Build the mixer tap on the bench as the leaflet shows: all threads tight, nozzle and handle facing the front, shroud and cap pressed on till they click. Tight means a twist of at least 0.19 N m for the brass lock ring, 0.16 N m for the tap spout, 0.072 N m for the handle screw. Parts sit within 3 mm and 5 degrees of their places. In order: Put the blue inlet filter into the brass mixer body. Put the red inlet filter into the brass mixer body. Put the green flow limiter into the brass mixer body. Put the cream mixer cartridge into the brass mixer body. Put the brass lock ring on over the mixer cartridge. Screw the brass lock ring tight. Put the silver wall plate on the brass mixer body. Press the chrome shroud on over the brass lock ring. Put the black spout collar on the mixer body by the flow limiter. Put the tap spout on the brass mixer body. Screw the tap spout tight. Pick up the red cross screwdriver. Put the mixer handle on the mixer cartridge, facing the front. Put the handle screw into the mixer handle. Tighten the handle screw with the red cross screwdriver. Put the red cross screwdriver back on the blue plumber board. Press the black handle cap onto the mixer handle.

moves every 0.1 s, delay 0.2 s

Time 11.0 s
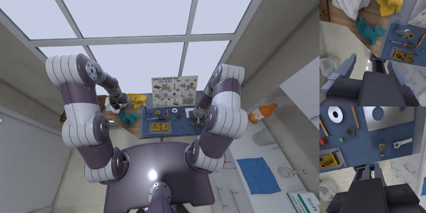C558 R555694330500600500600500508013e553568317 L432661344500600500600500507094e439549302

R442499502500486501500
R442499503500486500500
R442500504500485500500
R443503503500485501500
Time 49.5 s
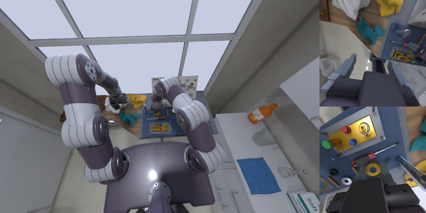C558 R491704350500600501400500507042e506584322 L432661344500600500600500507094e440549302

R494490455499473500500
R496499468499481500500
R498505482499489500500
R500505492
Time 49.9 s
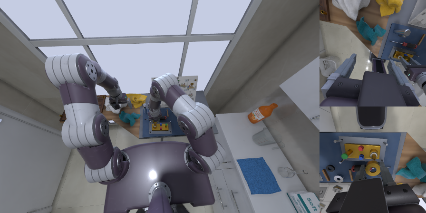C558 R488700332500600501405500470042e502577313 L432661344500600500600500507094e440549302

R501501497500499500500
hold
hold
hold
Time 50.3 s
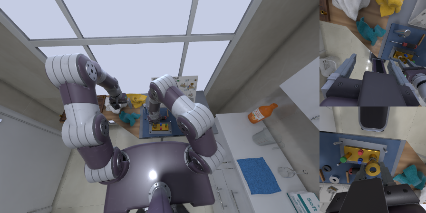C558 R488702330500600500406500466042e501578313 L432661344500600500600500507094e440549302

R501500499
R501501499
R500502499
R500504499
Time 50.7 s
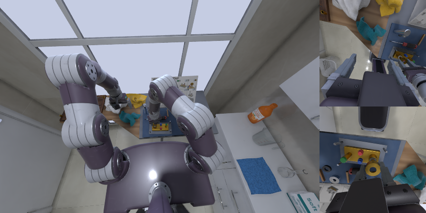C558 R488702330500600500406500466042e501578313 L432661344500600500600500507094e440549302

R501504499
R501504499
R501504499
R501504499
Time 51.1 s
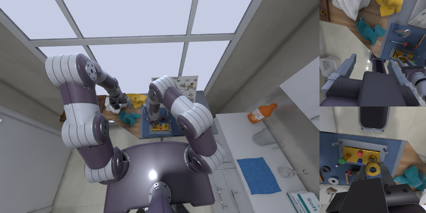C558 R488704330500600500406500466042e500580313 L432661344500600500600500507094e440549302

R501504499
R501504499
R501504499
R501504499
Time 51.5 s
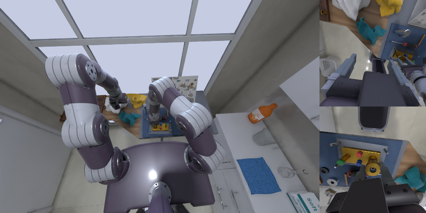C558 R488706330500600500406500466042e500582314 L432661344500600500600500507094e440549302

R501504499
R501504499
R501504499
R501504499
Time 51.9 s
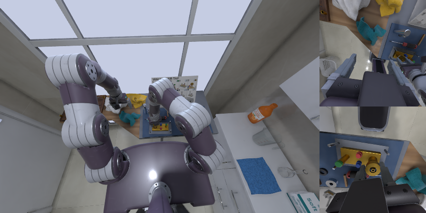C558 R488709330500600500406500466042e499584315 L432661344500600500600500507094e440549302

R501504499
R500504499
R500504499
R501504499
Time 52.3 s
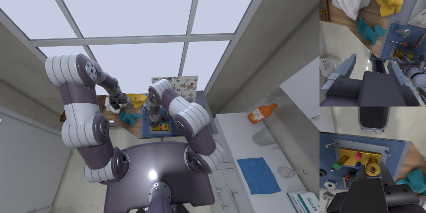C558 R488711330500600500406500466042e499586315 L432661344500600500600500507094e440549302

R501503499
R501499499
hold
hold
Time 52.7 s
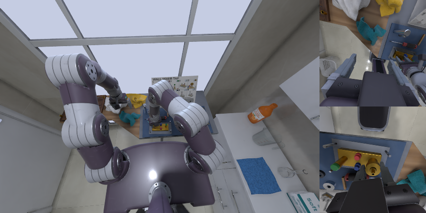C558 R488712330500600500406500466042e499587316 L432661344500600500600500507094e440549302

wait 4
R501500499500504500500
R501500499500523500500
R501500499500543500500
R501500499500551501500
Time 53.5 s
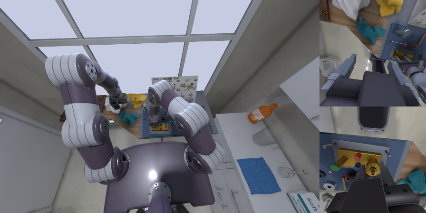C558 R488712330500600500404500474042e499587316 L432661344500600500600500507094e440549302

R502500499500552501500
R502500499500553501500
R502500499500553501500
R502500499500553501500
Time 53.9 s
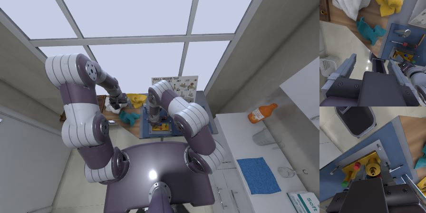C558 R488712330501600500413501549042e499587315 L432661344500600500600500507094e440549302

R502500499500553501500
R502500499500553501500
R503500498500553501500
R503500498500553501500
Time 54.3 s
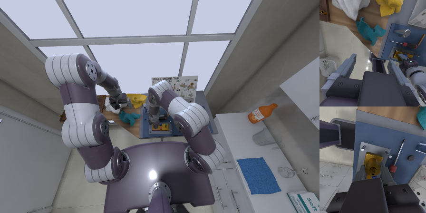C558 R488712330500600500477500597042e499588315 L432661344500600500600500507094e440549302

R503500498500553500500
R503500498500553500500
R503500498499553500500
R502500497499552501500
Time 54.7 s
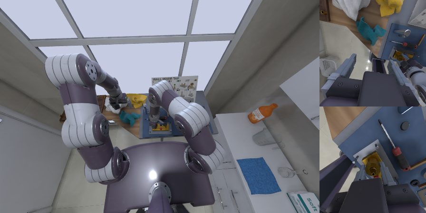C558 R488712330500600501555500583042e499587315 L432661344500600500600500507094e440549302

R502500497499553501500
R502500497499553501500
R502500497499553501500
R502500497499553501500
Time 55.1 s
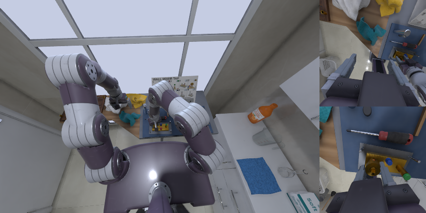C558 R488712330501600501599499517042e499588315 L432661344500600500600500507094e440549302

R502500497500553502500
R501500497500553502500
R501500497500553501500
R501500497500553501500
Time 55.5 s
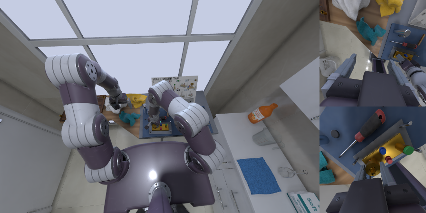C558 R488712330501600500579499439042e499588315 L432661344500600500600500507094e440549301

R501500497500553501500
R501500498500553501500
R501500498500553501500
R501500498500552501500
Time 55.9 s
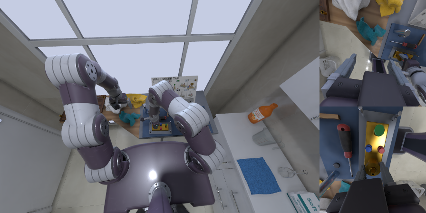C558 R488712330501600500510500400042e499588315 L432661344500600500600500507094e440549301

R501500498500549501500
R501500498500530500500
R501500499500510500500
hold
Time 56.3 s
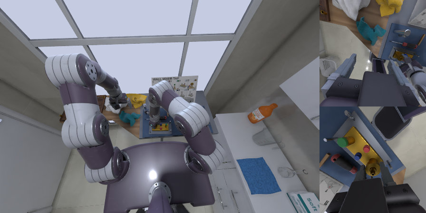C558 R488712330500600500440500420042e499588315 L432661344500600500600500507094e440549302

hold
R501500499500500500514
R501500499500500500510
hold
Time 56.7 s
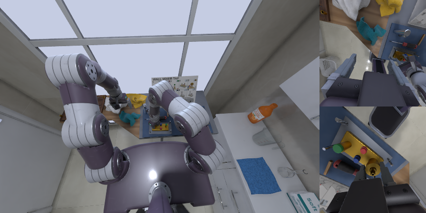C558 R488712330500600500437500423042e499588315 L432661344500600500600500507094e440549302

hold
R500499499500487500500
R500499499500465500500
R501499499501451500500
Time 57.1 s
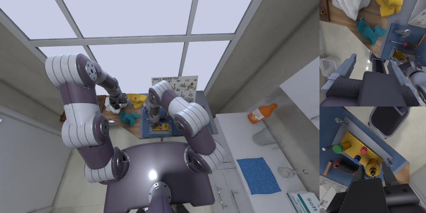C558 R488713330500600500439500421052e499588315 L432661344500600500600500507094e440549302

R501499499501447500500
R501499499500446499500
R501500499500446499500
R501500499500446500500
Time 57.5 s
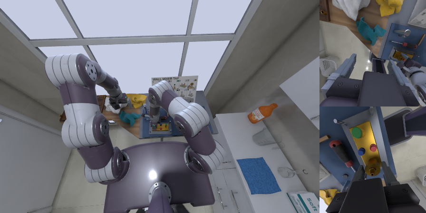C558 R488713330500600500509500400052e499588315 L432661344500600500600500507094e440549302

R501499499500447500500
R501499499500446500500
R501499499500446499500
R501499499501447499500
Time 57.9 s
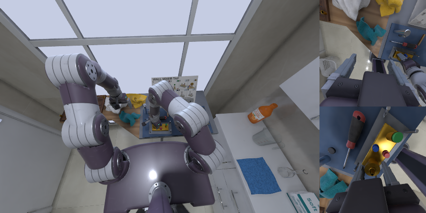C558 R488713330500600500580500440052e499588316 L432661344500600500600500507094e440549302

R500499499501447500500
R500499499500446500500
R501500500500446499500
R501500500500446499500
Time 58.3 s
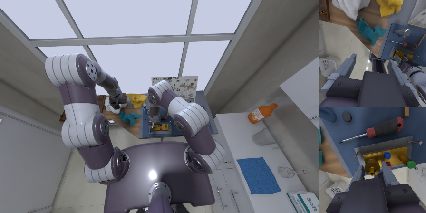C558 R488713330500600500598500519052e499588316 L432661344500600500600500507094e440549302

R501499499500447500500
R501499499501446500500
R501499499501446500500
R501499498500447499500
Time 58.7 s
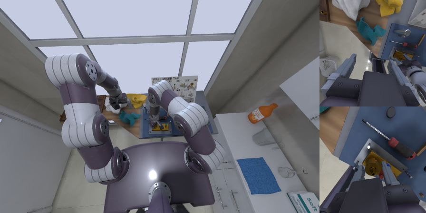C558 R488713330500600500552500585052e499588316 L432661344500600500600500507094e440549302

R501499499500447499500
R501500499501446500500
R501500499501446500500
R501499499501446499500
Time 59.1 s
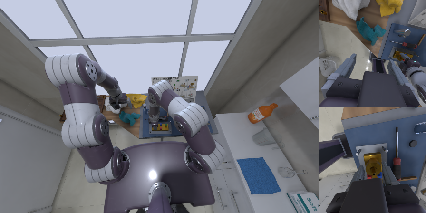C558 R488713330500600500472500596052e499588316 L432661344500600500600500507094e440549302

R501499499500447499500
R501499499500447500500
R501499499501446500500
R501499499501459500500
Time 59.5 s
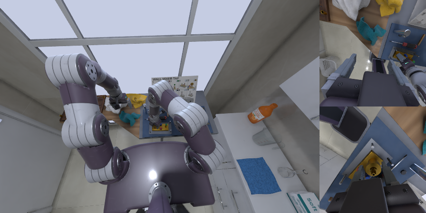C558 R488713330500600500410501543052e499588316 L432661344500600500600500507094e440549302

R501499499500481500500
hold
hold
R500500499500501500482
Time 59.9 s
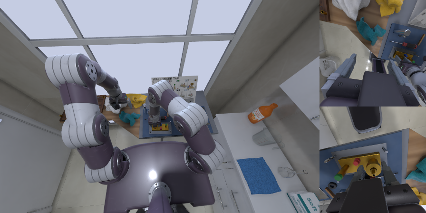C558 R488713330500600500400500496052e499588316 L432661344500600500600500507094e440549302

hold
hold
hold
R502499499500512500500
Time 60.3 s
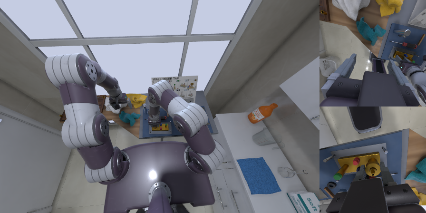C558 R488713330500600500400500497042e498588316 L432661344500600500600500507094e440549302

R502499499500534500500
R502499499500550500500
R502499499500554501500
R502499499500554501500
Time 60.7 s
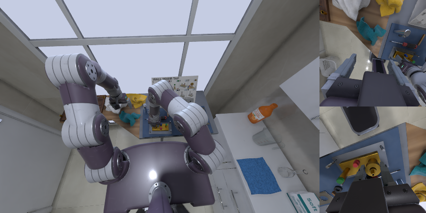C558 R488713330500600500405500531042e499588316 L432661344500600500600500507094e440549302

R502499499500554501500
R502499498500553501500
R502499498500554501500
R502499498500554501500
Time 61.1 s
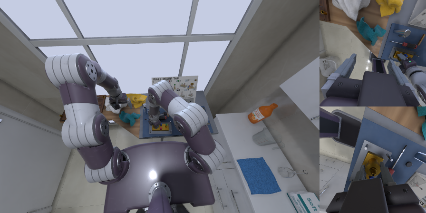C558 R488713330500600500459500591042e499588316 L432661344500600500600500507094e440549302

R502499498500554501500
R502499498500554500500
R502499498499553500500
R502499497499554501500
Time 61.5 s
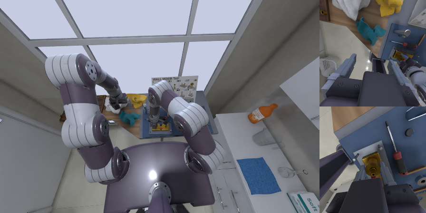C558 R488713330500600501541500591042e499588315 L432661344500600500600500507094e440549301

R502499497500554501500
R502499497499554501500
R502499497499554501500
R502500497499554501500
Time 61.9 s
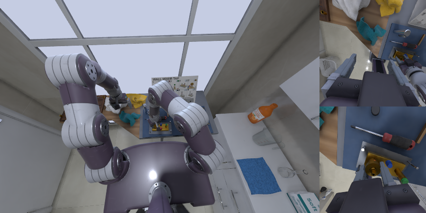C558 R488713330501600501595499532042e499588315 L432661344500600500600500507094e440549301

R502500497499554502500
R501499497500553502500
R501499497500554501500
R501499497500554501500
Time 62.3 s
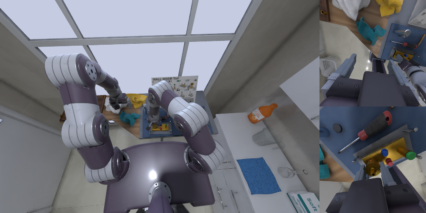C558 R488713330501600500587499450042e499588315 L432661344500600500600500507094e440549301

R501499497500554501500
R501499498500554501500
R501499498500554501500
R501499498500554501500
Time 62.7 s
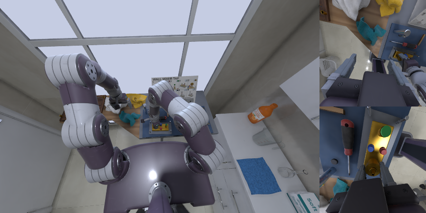C558 R488713330501600500522500402042e499588315 L432661344500600500600500507094e440549301

R501499498500554501500e502502497 Le500500501
R501499498500541500500
R501499498500519500500
hold
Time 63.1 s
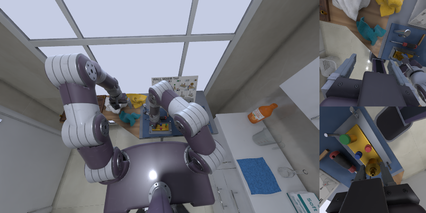C558 R488713330500600500444500417042e499588315 L432661344500600500600500507094e440549302

hold
R501499498500499500514
R501499498500499500510
hold
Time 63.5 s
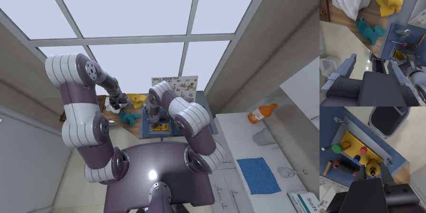C558 R488713330500600500437500423042e499588315 L432661344500600500600500507094e440549302

hold
R500500500500496500500
R501500500500477500500
R501499499501456500500
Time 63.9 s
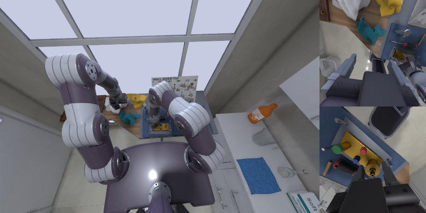C558 R488713330500600500438500422052e499588315 L432661344500600500600500507094e440549302

R501499499501448500500
R501499499500447500500
R501499499500446499500
R501499499500446499500
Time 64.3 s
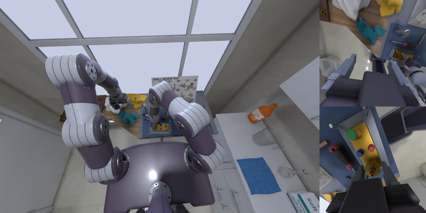C558 R488713330500600500498500400052e499588315 L432661344500600500600500507094e440549302

R500499499500446500500
R501500499500447500500
R501500499501446500500
R501499499501446500500
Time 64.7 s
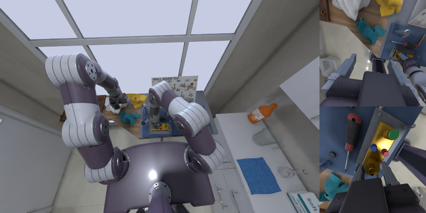C558 R488713330500600500573500432052e499588315 L432661344500600500600500507094e440549302

R501499499500447499500
R501499499500447499500
R500499499500446499500
R501499499501446500500
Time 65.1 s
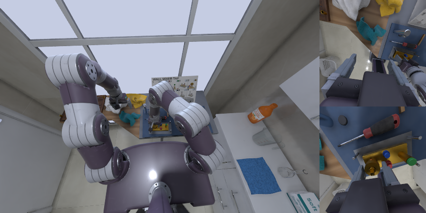C558 R488713330500600500600500508052e499588315 L432661344500600500600500507094e440549302

R501499500501446500500
R501499500500446499500
R501500499500446499500
R500499499501446500500
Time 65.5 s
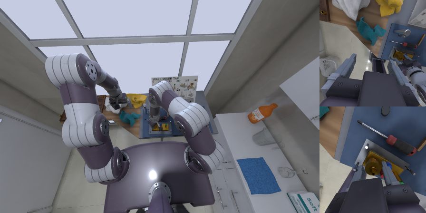C558 R488713330500600500561500579052e499588315 L432661344500600500600500507094e440549302

R500499499501447500500
R501499499500447499500
R501499499500446499500
R501499499501446500500
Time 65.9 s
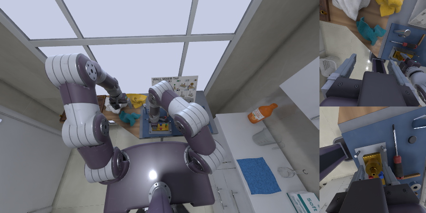C558 R488713330500600500482500598052e499588315 L432661344500600500600500507094e440549302

R501500499501447500500
R501499499500446499500
R501499499500446499500
R501499499501450500500
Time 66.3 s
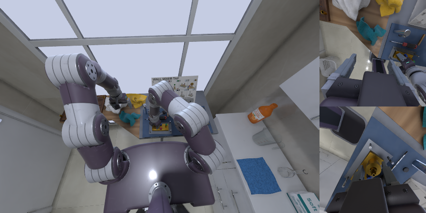C558 R488713330500600500415500553052e499588315 L432661344500600500600500507094e440549302

R501499499501470500500
R501499499500490500500
hold
R501500500500501500482
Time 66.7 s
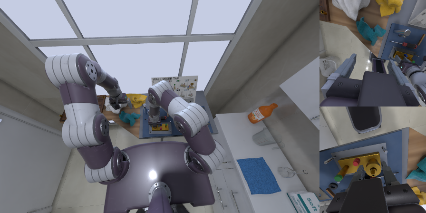C558 R488713330500600500400500496052e499588315 L432661344500600500600500507094e440549302

hold
R501499499
hold
R501499498500504500500
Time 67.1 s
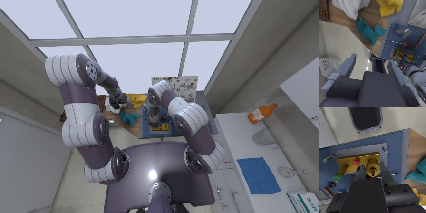C558 R488713330500600500400500496042e499588316 L432661344500600500600500507094e440549302

R501499498500523501500
R501499498500544501490
R501499498500553501500
R502499498500554501500
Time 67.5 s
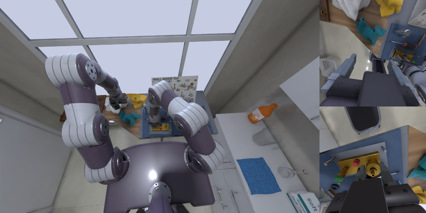C558 R488713330500600500402500521042e499588315 L432661344500600500600500507094e440549302

R502499498500554501500
R502499498500555501500
R502499498500555502500
R502499498500554502500
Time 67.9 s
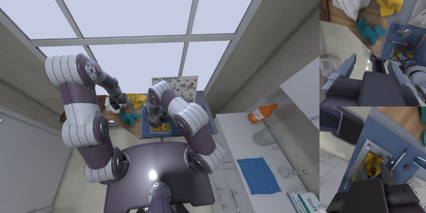C558 R488713330501600500450500586042e499588315 L432661344500600500600500507094e440549302

R502499498500554501500
R502499498500554500500
R502499498499555500500
R502499498499555501500
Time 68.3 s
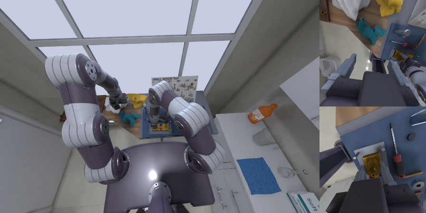C558 R488713330500600500530500595042e499588315 L432661344500600500600500507094e440549301

R502499497499554501500
R502499497499554501500
R502499497499554501500
R502499497499554501500
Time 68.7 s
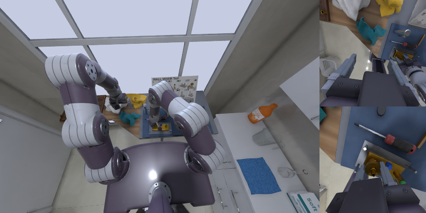C558 R488713330500600501591499542042e499588315 L432661344500600500600500507094e440549302

R501499497499554502500
R501499497499555502500
R501499497500555501500
R501499497500554501500
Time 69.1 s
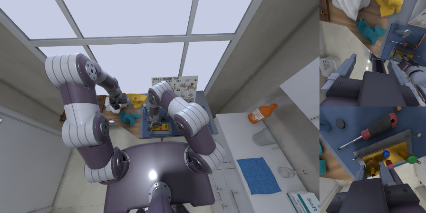C558 R488713330501600500592499461042e499588315 L432661344500600500600500507094e440549301

R501499497500554501500
R501499497500555501500
R501499498501555501500
R501499498501554501500
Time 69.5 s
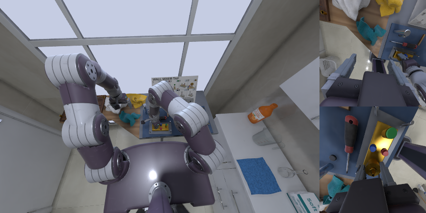C558 R488713330501600500532499405042e499589315 L432661344500600500600500507094e440549301

R501499498500554501500
R501499498500550501500
R501499498500531501500
R501499498500511500500
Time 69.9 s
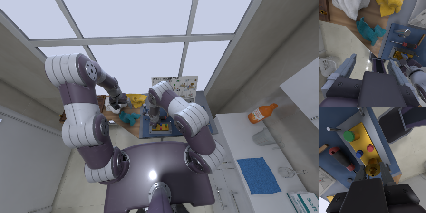C558 R488713330500600500452500412042e499589315 L432661344500600500600500507094e440549302

hold
hold
R501499498500500500514
R501499498500500500510
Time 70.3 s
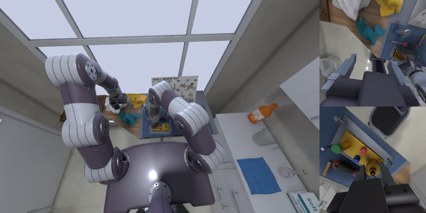C558 R488713330500600500437500423042e499589315 L432661344500600500600500507094e440549302

hold
hold
R501499500500496500500
R501499500500477500500
